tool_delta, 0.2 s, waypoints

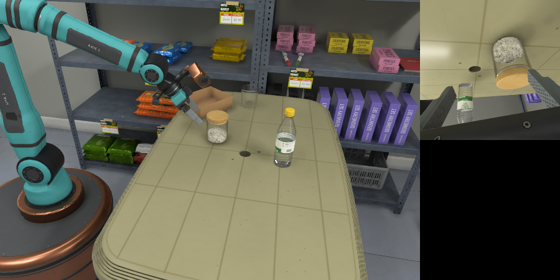R -45 543 1058, 62 78 7, -15 3 99, 110. Camera 1405, 0 53 85, 100 0 0

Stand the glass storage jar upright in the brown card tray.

R496546517502488507500
